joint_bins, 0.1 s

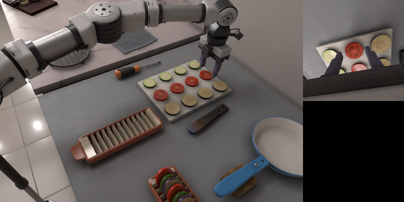R joints -18 97 101 40 77 88 -23, 942 -23 48, 1 0 -100, 4 -100 0, 59. Torso joints 634. Base. Camera 409 -491 593, 35 58 -74, 87 -49 3

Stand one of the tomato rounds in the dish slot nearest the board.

128 126 129 129 129 126 127 137 128 128 128 128
